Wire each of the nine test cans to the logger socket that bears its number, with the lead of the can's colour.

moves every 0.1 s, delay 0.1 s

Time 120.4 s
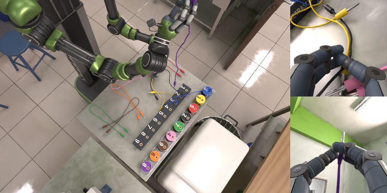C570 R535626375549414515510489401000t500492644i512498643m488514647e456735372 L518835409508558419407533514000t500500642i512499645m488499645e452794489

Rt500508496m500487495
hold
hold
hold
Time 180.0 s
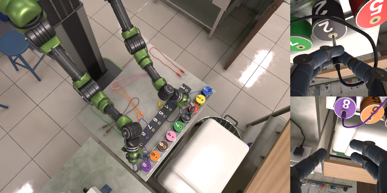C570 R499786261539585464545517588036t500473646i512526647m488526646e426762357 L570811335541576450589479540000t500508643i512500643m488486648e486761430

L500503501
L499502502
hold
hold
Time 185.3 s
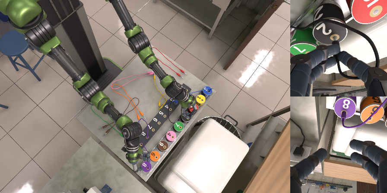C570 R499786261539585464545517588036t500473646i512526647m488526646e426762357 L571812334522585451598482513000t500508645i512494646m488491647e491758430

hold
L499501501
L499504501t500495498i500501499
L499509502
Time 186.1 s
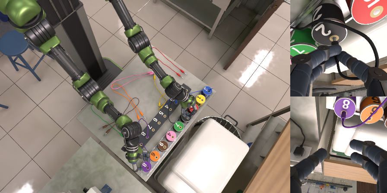C570 R499786261539585463545517588036t500473646i512526647m488526646e426762357 L571813334523584450597482513000t500507644i512496645m488490646e492757429

L497523502
L497513502
L498505502
L498499501
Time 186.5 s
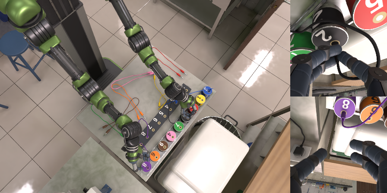C570 R499786261539585463545517588036t500473646i512526647m488526646e426762357 L571816334522584450597482513000t500507644i512496645m488490646e492756429

L498494501
L498493501
L498493501
hold
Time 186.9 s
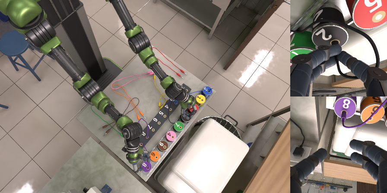C570 R499787261539585464545517588036t500473646i512526647m488526646e426762357 L571815334521585452598483513000t500507645i512496645m488490647e492757429

Lt500495498i500501499m500506498
Lt500494497i500502499
Lt500493497i500503499m500507498
hold
L498499501t500499498i500496500m500501498
L498500501t500512500i500485501m500491499
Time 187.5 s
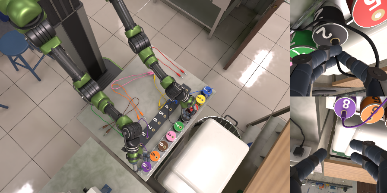C570 R499786261539585464545517588036t500473646i512526647m488526646e426762357 L571814334521585452598483513000t500506645i512497645m488491647e492757429

Lt500520501i500478502m500484500
Lt500521501i500478502m500483501
L499495504t500517501i500486501m500489501
L499488506t500511500i500495500
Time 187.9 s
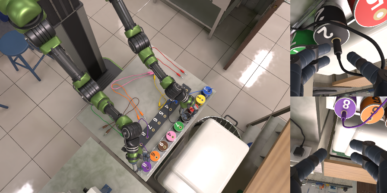C570 R499786261539585464545517588036t500473646i512526647m488526646e426762357 L570814334521585451598483513030t500524645i512477647m488477647e492757429

L497476510t500508500
L494465514502501501500t500505500
L486456521508502502500t500502500
L478456529515504504500
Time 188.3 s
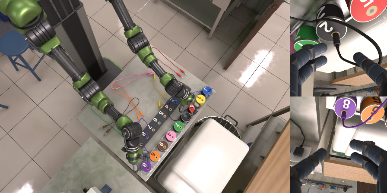C570 R499786261539585464545517588036t500473646i512526647m488526646e426762357 L569806337521585452598483512042t500533645i512474647m488474647e490761432

L468468537523506506500t500497500
L463482542528508508500t500496500
L459496544532509509500t500495500
L458504546533509509500
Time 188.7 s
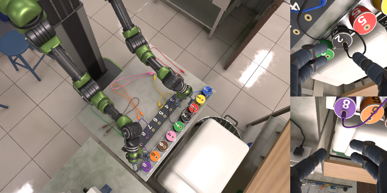C570 R499786261539585464545517588036t500473646i512526647m488526646e426762357 L559796349513596475599487502039t500530645i512474647m488474647e487764433

L457509546533509509500
L457512546533509509500
L458514546533509509500
L458516545533509509500
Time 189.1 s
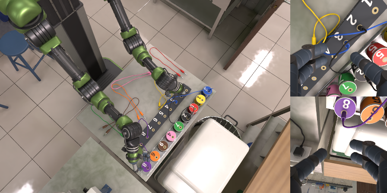C570 R499786261539585464545517588036t500473646i512526647m488526646e426762357 L545800365503599511599499488036t500528645i512474647m488474647e483766433

L459519545534509508500
L460523543534509508500
L462530542533509508500
L465536540532508508500
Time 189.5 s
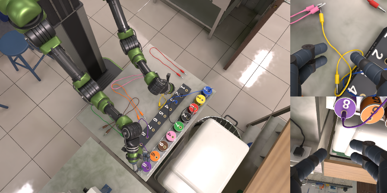C570 R499786261539585464545517588036t500473646i512526647m488526646e426762357 L531806381497588548597514480036t500528645i512474647m488474647e478770434

L470545539529507508500
L476550538525506507500
L483548536518505505500
L490542533511503503500
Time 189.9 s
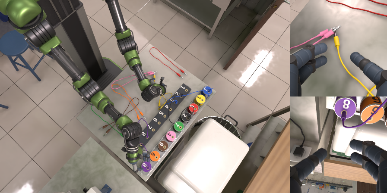C570 R499786261539585464545517588036t500473646i512526647m488526646e426762357 L522819393496569572594528479036t500528645i512474647m488474647e473773436

L495529526506502501500
L497520519
hold
L499504505
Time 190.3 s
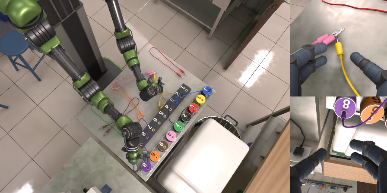C570 R499786261539585464545517588036t500473646i512526647m488526646e426762357 L519831403497560580592532479036t500528645i512474647m488474647e471776440

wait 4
L500499501
hold
L501499500
hold
hold
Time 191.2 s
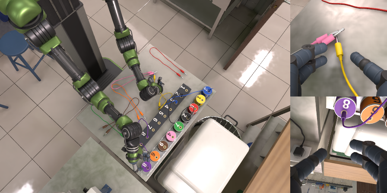C570 R499786261539585464545517588036t500473646i512526647m488526646e426762357 L520832403497560580592532479036t500528645i512474647m488474647e470777441

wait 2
L499501505502501501500t500495500i500505500m500505500
L499502508505501501500
L499504511507502501500t500495500i500505500m500505500
L500504511507502500500t500499500i500501500m500501500
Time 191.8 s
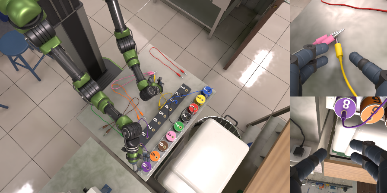C570 R499786261539585464545517588036t500473646i512526647m488526646e426762357 L520832404497559581592533479030t500524645i512477647m488477647e471777440

L500504512507502500500t500490497i500508498m500508498
L500504511507502500500t500498500i500502500m500502500
L499507508t500491497i500508498m500508498
L499509505t500502501i500499500m500499500
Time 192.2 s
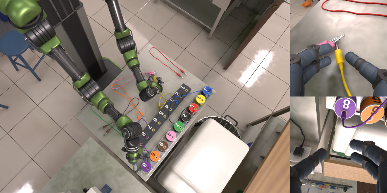C570 R499786261539585464545517588036t500473646i512526647m488526646e426762357 L520834407499551586592535480018t500518644i512482646m488482646e471777440

L500511503501500500500t500502501i500499500
L500510502i500497501m500497501
L499507501m500498501
L497505501
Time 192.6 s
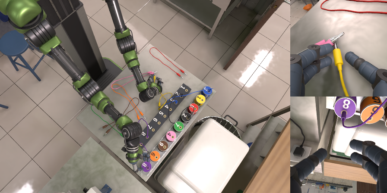C570 R499786261539585464545517588036t500473646i512526647m488526646e426762357 L520837408499549587591536481019t500518645i512482646m488482646e471775439

Lt500503501
L497505502
Lt500504502
Lt500505502
hold
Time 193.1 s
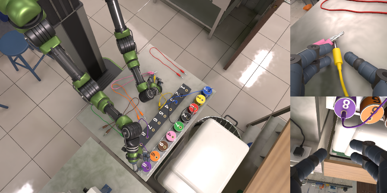C570 R499786261539585464545517588036t500473646i512526647m488526646e426762357 L520837408500549587592535481019t500517644i512481646m488481647e471775438

Lt500506502
Lt500498501i500504500m500505500
hold
Lt500497501i500504500m500505500
Lt500498501i500504500m500505500
Lt500498501i500504500m500505500
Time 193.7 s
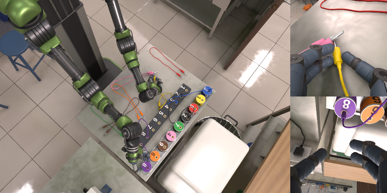C570 R499786261539585464545517588036t500473646i512526647m488526646e426762357 L520837408500549587592535481010t500513644i512485646m488485647e471775438

Lt500502501i500504500m500501500
Li500505500
Li500505500
Li500505500
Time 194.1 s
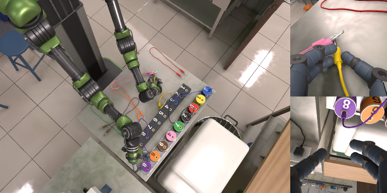C570 R499786261539585464545517588036t500473646i512526647m488526646e426762357 L520837408499549587592535481007t500512645i512489646m488486647e471775438

Li500505500
Lt500498500i500502499m500504499
Lt500489495i500508496m500511496
Lt500480490i500514492m500518492
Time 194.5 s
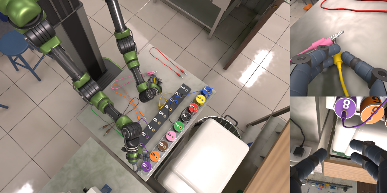C570 R499786261539585464545517588036t500473646i512526647m488526646e426762357 L520837408499549587592535481004t500512645i512494646m488486647e471775438

Lt500479488i500515492m500521491
Lt500482490m500522490
Lt500483491m500521491
hold
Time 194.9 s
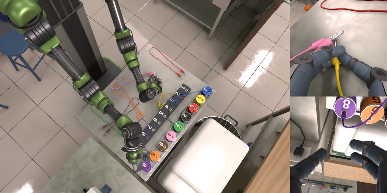C570 R499786261539585464545517588036t500473646i512526647m488526646e426762357 L520837408499549587591536481000t500507642i512502642m488486647e471775438

hold
L498502498
L498500494498499499500
L499496485496497498500
L500490480492493497500t500485492m500524488
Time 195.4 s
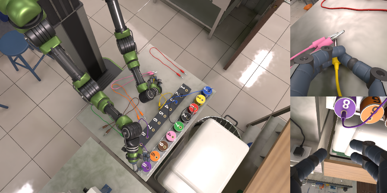C570 R499786261539585464545517588036t500473646i512526647m488526646e426762357 L519837407499549587591536481000t500507642i512502642m488486647e472774437

L502482481486487495500
L504476489480480493500t500490496i500505498m500520491
L507473496475474491500t500496499i500501500m500515494
L508474501472469490500i500500501
